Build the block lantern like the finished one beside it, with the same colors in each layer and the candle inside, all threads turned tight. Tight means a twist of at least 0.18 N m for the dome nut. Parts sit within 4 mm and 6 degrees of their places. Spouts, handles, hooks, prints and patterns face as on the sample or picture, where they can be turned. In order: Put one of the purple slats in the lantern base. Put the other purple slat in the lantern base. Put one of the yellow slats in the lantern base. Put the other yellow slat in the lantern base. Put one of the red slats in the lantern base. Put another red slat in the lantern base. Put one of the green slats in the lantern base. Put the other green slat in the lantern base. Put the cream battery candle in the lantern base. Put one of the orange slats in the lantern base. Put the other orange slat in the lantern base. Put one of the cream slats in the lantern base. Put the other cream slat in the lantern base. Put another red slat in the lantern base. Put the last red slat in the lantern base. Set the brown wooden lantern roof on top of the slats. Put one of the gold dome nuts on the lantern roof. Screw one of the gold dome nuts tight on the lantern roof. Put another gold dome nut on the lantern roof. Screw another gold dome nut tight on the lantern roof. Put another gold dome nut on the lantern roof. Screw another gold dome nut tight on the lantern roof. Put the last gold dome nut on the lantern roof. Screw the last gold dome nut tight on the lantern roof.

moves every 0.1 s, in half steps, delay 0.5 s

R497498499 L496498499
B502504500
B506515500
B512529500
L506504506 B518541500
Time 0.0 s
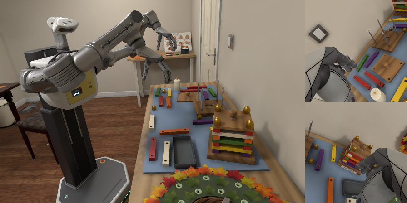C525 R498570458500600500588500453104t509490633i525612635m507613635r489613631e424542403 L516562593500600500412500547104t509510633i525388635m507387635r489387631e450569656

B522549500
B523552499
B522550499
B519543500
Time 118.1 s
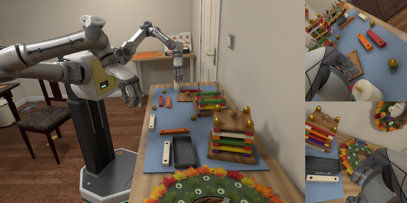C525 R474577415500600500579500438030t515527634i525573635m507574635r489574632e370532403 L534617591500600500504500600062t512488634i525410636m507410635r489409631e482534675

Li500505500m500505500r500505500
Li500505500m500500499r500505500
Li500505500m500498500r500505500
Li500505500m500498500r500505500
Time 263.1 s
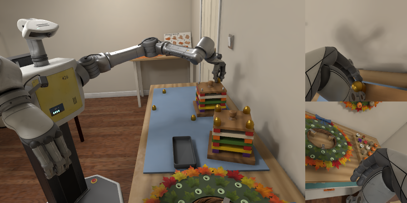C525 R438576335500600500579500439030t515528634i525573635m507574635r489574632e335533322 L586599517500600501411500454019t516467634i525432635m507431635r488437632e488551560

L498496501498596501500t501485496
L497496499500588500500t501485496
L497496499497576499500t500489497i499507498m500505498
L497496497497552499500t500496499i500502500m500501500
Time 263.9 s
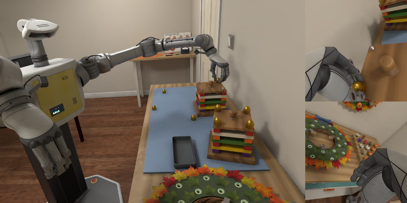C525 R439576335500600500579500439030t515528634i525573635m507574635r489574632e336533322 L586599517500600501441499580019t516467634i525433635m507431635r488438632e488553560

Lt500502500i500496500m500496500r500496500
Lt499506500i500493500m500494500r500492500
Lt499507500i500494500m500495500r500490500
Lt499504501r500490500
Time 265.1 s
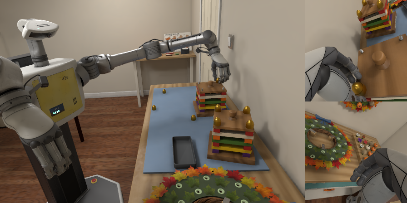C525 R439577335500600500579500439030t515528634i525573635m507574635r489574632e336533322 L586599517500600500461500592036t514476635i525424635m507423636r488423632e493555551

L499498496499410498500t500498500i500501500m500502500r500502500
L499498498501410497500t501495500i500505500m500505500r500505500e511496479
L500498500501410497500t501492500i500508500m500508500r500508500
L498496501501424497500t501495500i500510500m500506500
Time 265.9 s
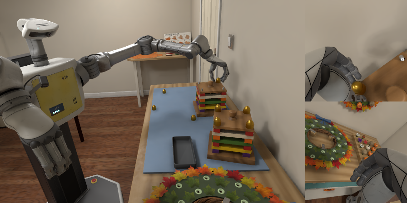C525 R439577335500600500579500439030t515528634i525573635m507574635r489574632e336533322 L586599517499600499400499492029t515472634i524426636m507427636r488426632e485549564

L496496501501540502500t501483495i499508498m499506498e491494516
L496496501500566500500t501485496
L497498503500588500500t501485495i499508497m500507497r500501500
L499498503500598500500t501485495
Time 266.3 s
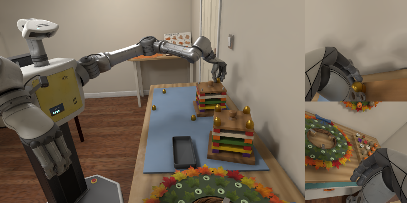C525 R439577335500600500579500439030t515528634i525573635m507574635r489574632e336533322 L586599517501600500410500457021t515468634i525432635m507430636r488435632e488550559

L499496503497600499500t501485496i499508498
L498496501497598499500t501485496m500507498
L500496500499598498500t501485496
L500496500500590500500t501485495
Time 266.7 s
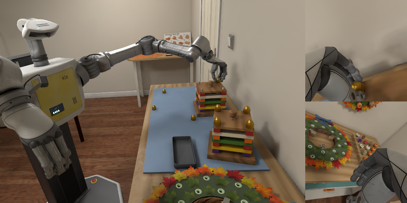C525 R439576335500600500579500439030t515528634i525573635m507574635r489574632e335533322 L586599517499600500401499483018t516466634i525433635m506431636r488436632e486549564

L500496500498578501500t501485496m500506498
L499496498498558501500t500493498i499503499m500503499
L497496499497536499500t500499500i500499500m500499500
L497496499499518498500t500501500r500499500
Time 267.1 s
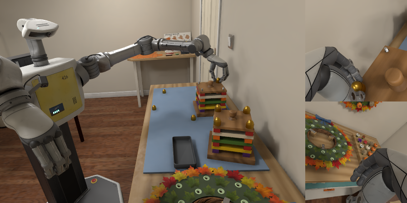C525 R438576335500600500579500439030t515528634i525573635m507574635r489574632e336533322 L585599517499600501415499553018t516466634i525433635m506431635r488437632e484550566

L496498499500506500500i500499500
Li500499500m500499500r500498500
Lt500500499i500498500m500498500r500498500
Lt499504499i500495500m500495500r500494500
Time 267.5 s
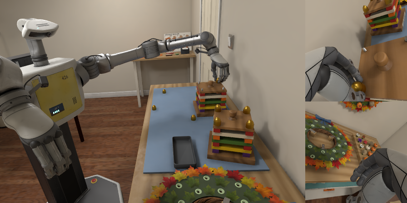C525 R439576335500600500579500439030t515528634i525573635m507574635r489574632e336533322 L586599517500600500456500590019t516467634i525433635m506432635r488437632e492555553

Lt499507500i500493500m500494500r500490500
Lt499506500r500490500
Lt500503500r500493500
L496498501500498500500t500500501i500499500
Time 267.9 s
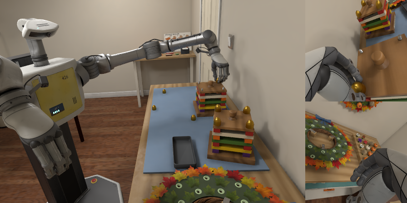C525 R439576335500600500579500439030t515528634i525573635m507574635r489574632e336533322 L586599517500600500463500593023t515469634i525432635m506430636r488436632e493555550

L498498501500488500500t500499500e493494509
L498498501502472499500
L498496501502444499500
L496496501499420498500
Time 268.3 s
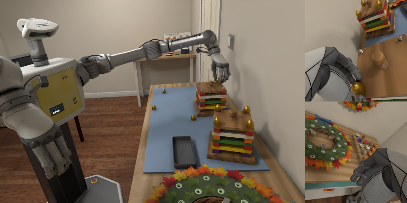C525 R439576335500600500579500439030t515528634i525573635m507574635r489574632e335533322 L586599517500600500463500593035t514475634i525425635m506424636r488426632e493555550

L496498499497408499500
L495498498497404499500
L499498496499402498500e492482507
L499498498501402497500
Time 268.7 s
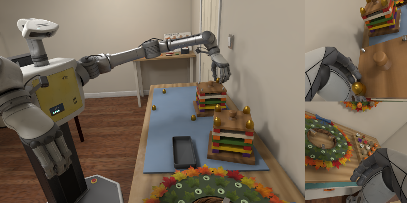C525 R439577335500600500579500439030t515528634i525573635m507574635r489574632e335533322 L586599517500600501449499586036t514475634i525424635m506424636r488423632e489553558

L499498498501402497500
L498496501501404497500
L498496501502404499500e536504434
L500496500502404499500t500499500i500501500m500502500r500502500
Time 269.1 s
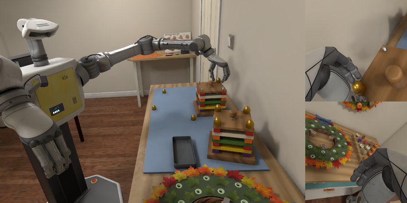C525 R438576335500600500579500439030t515528634i525573635m507574635r489574632e336533322 L586599517499600500406499535036t514475634i525424635m506424636r488422632e483548567

L499496498502420499500t501496500i500504500m500506499r500505500
L497496499503442501500t501492500i500508500m500509499r500509500
L496498501503466501500t502490500i500510500m500510500r500510500
Lt502490500i500510500m500504500r500506500
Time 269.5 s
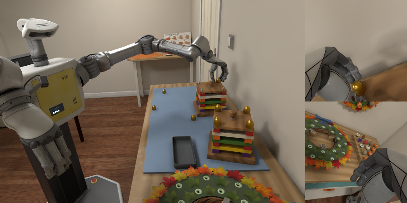C525 R439576335500600500579500439030t515528634i525573635m507574635r489574632e336533322 L586599518500600499407499464036t514475634i525424635m506424636r488422632e488548559

Lt500498499i500502499m500500499r500505500
L496498501t501485495i498508497m500504498
Lt503473489i497515494m500508497
Lt502478492i498514495m500507497
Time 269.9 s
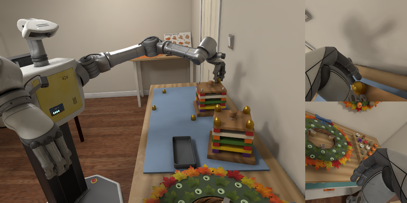C525 R439577335500600500579500439030t515528634i525573635m507574635r489574632e336533322 L586599517500600499435499424027t515471634i525428635m506429635r488428632e493549548

Lt502478492i499515495m500508497r500501500
Lt502478492r500502500
Lt502477492i498516495
L498496501500502500500t502477492
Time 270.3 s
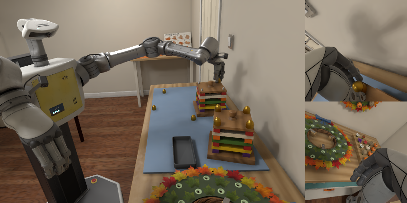C525 R438576335500600500579500439030t515528634i525573635m507574635r489574632e335533322 L586599517500600500439500421019t516467634i525431636m506433635r488436632e494550546

L498496501500514500500t502477492
L498496501500528500500t502477491
L498498501498546501500t502475490i497516494e482492538
L498498501498562501500t503471489i497518493m500508497
L498496501499562498500t503468487i497520492m500509496
L498496501499554498500t503468486i498521492
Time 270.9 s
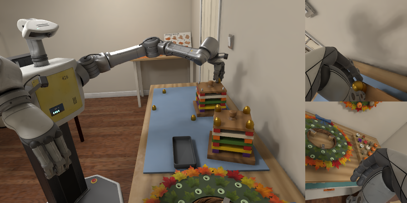C525 R439576335500600500579500439030t515528634i525573635m507574635r489574632e335533322 L586599517500600500439500421018t516466634i525432636m506433635r488438632e494550546

L498496501498546501500t503468486
L497496499498540501500t503468486
L498496501499538498500t503469487m500510496
L500496500499538498500t503469487
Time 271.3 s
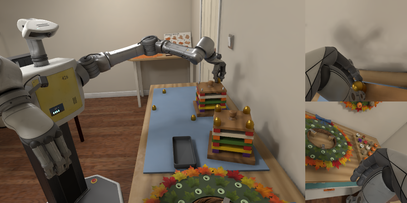C525 R438576335500600500579500439030t515528634i525573635m507574635r489574632e335533322 L586599517499600500417500444018t516466634i524432636m506434635r488438632e490548555

L500496500498524501500t503469487m501510496
L500496500498510501500t503469487
Lt503469487
Lt503469487
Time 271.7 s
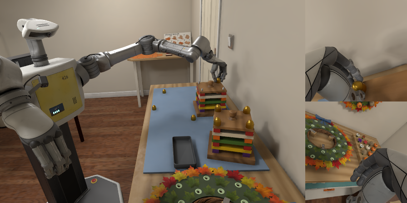C525 R438576335500600500579500439030t515528634i525573635m507574635r489574632e336533322 L586599517500600500403500476016t516465633i526433635m505433635r488438632e486548562

L497496499500502500500t502469487
L497496499500512500500t502469487
L499496498500524500500t502469487e498494501
L497496499498530501500t502469487
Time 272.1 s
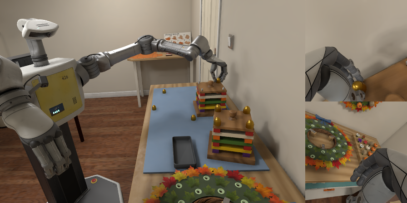C525 R439576335500600500579500439030t515528634i525573635m507574635r489574632e336533322 L586599517500600500400500493016t516465633i526433635m505434635r488438632e484548565

L497496499498532501500t502469487
L497496499500532500500t502470487
L497496499500532500500t502470487
L497496497500532500500t502470487
L497496497498532501500t502470487
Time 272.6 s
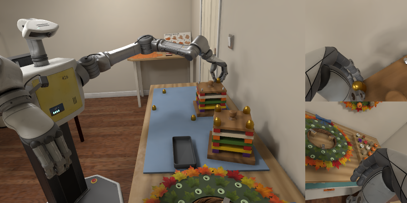C525 R439576335500600500579500439030t515528634i525573635m507574635r489574632e336533322 L586599517500600500400500504016t516465633i526433635m505433635r488438632e484547566

L497496497498522501500t502470487
Lt502470487
Lt502470487i496521491
Lt502470487
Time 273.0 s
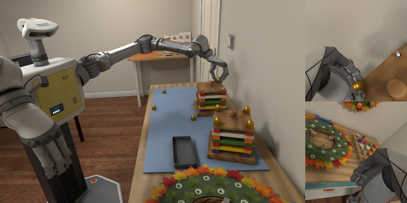C525 R439576335500600500579500439030t515528634i525573635m507574635r489574632e336533322 L586599518500600500404500527016t516465633i526433635m505434635r488438632e483548567

Lt502470487
L497496497500514500500t502470487
L496496495500526500500t502470487
L496496495500530500500t502470487
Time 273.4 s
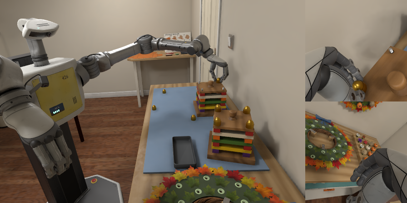C525 R439576335500600500579500439030t515528634i525573635m507574635r489574632e336533322 L586599518500600500407500538016t516465633i526432636m505434635r488438632e483548567

L496498495500532500500t501471488i497523491
L495498498501532502500t501471488m501510495
L494498496499534503500t501471488
L494498496499534503500t501471488m501511495
L492498496500532500500t501471488
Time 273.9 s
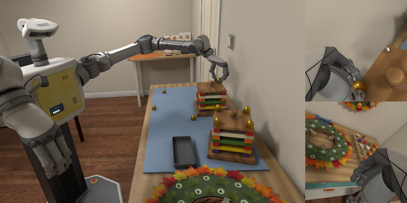C525 R439576335500600500579500439030t515528634i525573635m507574635r489574632e336533322 L586599517501600500412501548016t516464633i525431636m505434635r488438632e483548567

L492496496500522500500t501471488
Lt501471488i495524490
Lt501471488m501508496
Lt501471488
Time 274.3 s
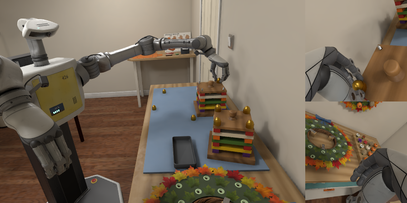C525 R439576335500600500579500439030t515528634i525573635m507574635r489574632e336533322 L587599517500600500427501568016t516464633i527431636m505434635r488438632e486551564

L490498495t501471488
L495496498500500500500t501471488
Lt501471488
Lt501471488
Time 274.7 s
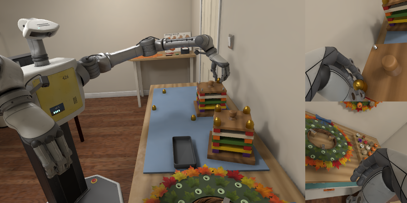C525 R439576335500600499579500439030t515528634i525573635m507574635r489574632e335533322 L587599518501600499433501575015t516464633i526431636m505435635r488438632e487552562

Lt501471488
L496496499500500500500t501471488
Lt501471488i496525490
Lt501471488
Lt501472488
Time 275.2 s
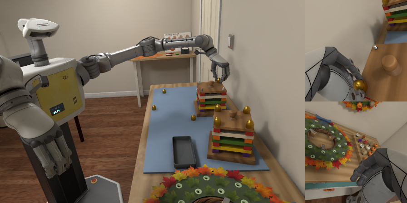C525 R439576335500600500579500439030t515528634i525573635m507574635r489574632e335533322 L587599518501600499433502575015t516464633i526431636m505435635r488438632e487552562

Lt501471488m501507497
L496496499500500500500t501471488
Lt501472488i493525489
Lt501469488i493527489m500508497r500502500
Lt501469488
Lt500481493i499517494m500504498r500501500
Lt500496498i501503499m500500499r500499500
Lt500500499i501500500m500499500r500498500
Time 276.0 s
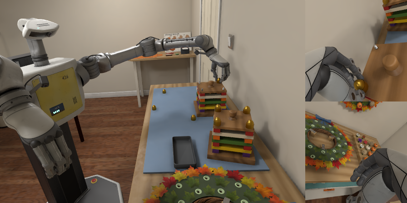C525 R439576335500600500579500439030t515528634i525573635m507574635r489574632e335533322 L587599518502600499433502575015t516464633i527431636m507436634r488438632e487552562

Lt500501500i500499500m500499500r500497500
Lm500499500
Lt500501500m501498500r500498500
Lt500503499i500497499m501495499r500496500
Lt499507500i499493499m501489500r500490500
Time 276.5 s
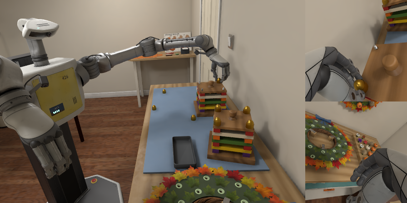C525 R439576335500600500579500439030t515528634i525573635m507574635r489574632e335533322 L587599518502600499434502575016t516465633i525430636m506436635r488440632e487552562

Lt499507501i499493499m500488500r500487500
Lt499505501i500497500m500493501
Li500501500m500499500
Li500502500m500501500
Lm500501500
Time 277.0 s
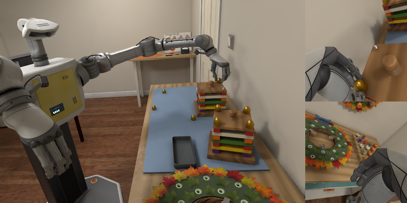C525 R439576335500600500579500439030t515528634i525573635m507574635r489574632e335533322 L587599518502600499433502575024t516469633i525426636m507431634r488434632e487552562

Li500501500
hold
L497498497501496502500
L497498491503482503500
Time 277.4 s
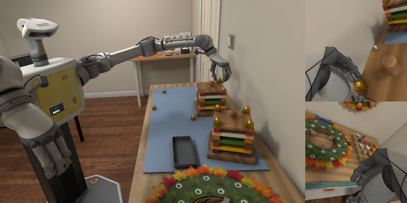C525 R439576335500600500579500439030t515528634i525573635m507574635r489574632e336533322 L587599518502600499433502575036t514475634i525422635m507423635r488423632e487552562

L496498489503462501500
L495496493500434500500
L496496499500414500500
L496498499500402500500
L499498498499404498500t500499500i500501500m500502500r500503500
L499498498499420498500t501495500i500505500m500505500r500506500e517498470
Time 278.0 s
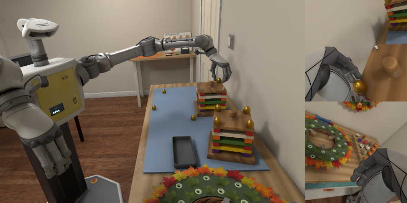C525 R439576335500600500579500439030t515528634i525573635m507574635r489574632e336533322 L587599517500600500429500571036t514475634i525423635m507423635r488423632e487551562

L499498498501442497500t501492500i500508500m500508500r500509500
L498498501502470499500t502490500i500510500m500510500r500510500
Lt502490500i500510500m500510500r500506500
Lt500494498i500501499m500500499r500502500
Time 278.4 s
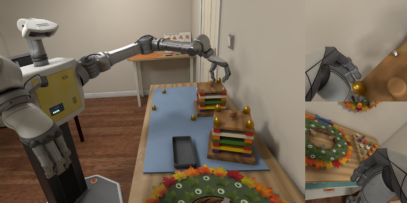C525 R438576335500600500579500439030t515528634i525573635m507574635r489574632e336533322 L586599516499600500402499519036t514475634i525423635m507423635r488423632e484548566

L496498501500500500500t501481493i499506497m499503497
Lt503470487i498513494m499508495
Lt503470487i498514494
Lt503469487i497517494m500512496r500501500
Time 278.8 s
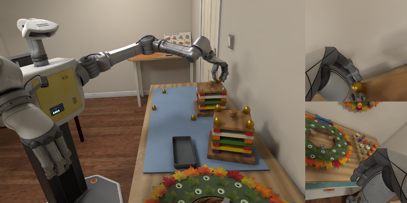C525 R439577335500600500579500439030t515528634i525573635m507574635r489574632e336533322 L587599516500600500403500476022t515469634i525431635m507431635r488432632e487548561

Lt503469487r500502500
Lt503470487
L499496503500502500500t503469487
L499496503500516500500t503469486
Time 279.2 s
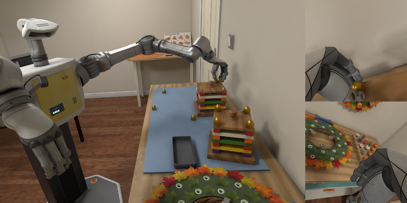C525 R438576335500600500579500439030t515528634i525573635m507574635r489574632e336533322 L587599516500600500403500475018t516466633i525433635m506430635r488434632e487548561

L499496503500532500500t503469486
L499496503500538500500t503469486
L499498503500538500500t502469487
L499496504500540500500t502470487m500512495
L499496504500538500500t502470487
L502496506499524498500t502470487
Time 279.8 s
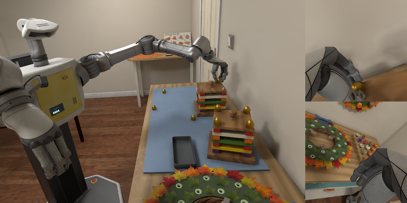C525 R439577335500600500579500439030t515528634i525573635m507574635r489574632e336533322 L587599516500600500401500483017t516465633i524434635m506431635r488436632e486548563

L502496506t502470487i499515494
Lt502470487i499513495
Lt501470487i499512495m500513495
L499496504500504500500t501470487i498511496
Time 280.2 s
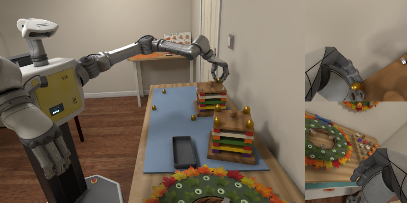C525 R438576335500600500579500439030t515528634i525573635m507574635r489574632e335533322 L586599516500600500400500508017t516465633i523434635m506431635r488436632e485548565

L500496506500514500500t501470487i498510496
L502496506500526500500t501470487
L502496506500532500500t501470487m500513494
L499496504498534501500t501471488m500514494e505498492
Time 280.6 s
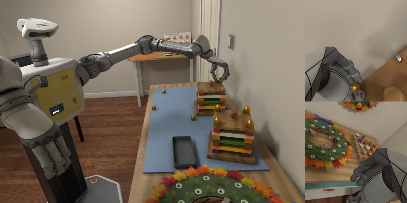C525 R438576335500600500579500439030t515528634i525573635m507574635r489574632e336533322 L586599516500600500402500518014t516465633i525438634m506431635r488436632e484549566

L499496504500534500500t500471488
L501496504499530498500t500472488i499508497m501516493
L501496504499518498500t500473488i499507497
Lt499474488m500516493
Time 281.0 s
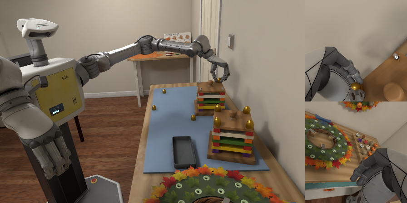C525 R438576335500600500579500439030t515528634i525573635m507574635r489574632e336533322 L586599516500600500405500533014t516464633i524438634m505430636r488436632e484549566

Lt499474489
Lt499474489i499505498
L498498501t499475489m500517493
Lt498475489
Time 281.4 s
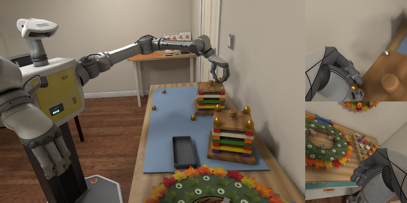C525 R438576335500600500579500439030t515528634i525573635m507574635r489574632e336533322 L586599515500600500414500550011t517462633i524441633m506430635r488436632e484549566

Lt499473488i499506498m500519492r500502500
Lt498472488i500505499r500503500
Lt498478491i500503499m499514494r500502500
Lt499491497i500499500m499506498r500500499
Lt500501500i500497500m499500500r500499500
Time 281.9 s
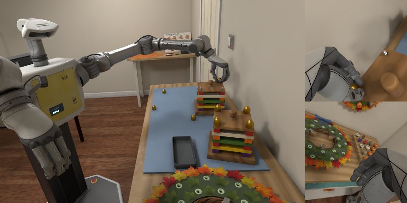C525 R438576335500600500579500439030t515528634i525573635m507574635r489574632e336533322 L586599515500600500414500551009t517461632i524442632m507430635r488436632e484549566

Lm500499500r500498500
L501498504i500497501r500498500
Lt500499500i500497501m500499500r500498500
Lt500501500i500496501m500497500r500497500
Lt499507500i500489502m500494500r500492500
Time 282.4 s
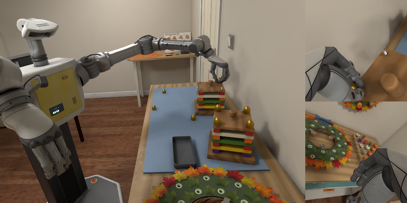C525 R438576335500600500579500439030t515528634i525573635m507574635r489574632e336533322 L586599515500600500414500551009t517462633i524445631m507430636r488437632e484549566

Lt498511500i501484502m500493500r500490499
Lt498512500i501488502m500497500r500491500
Lt499506501
Lt500501501i500498501m500501500
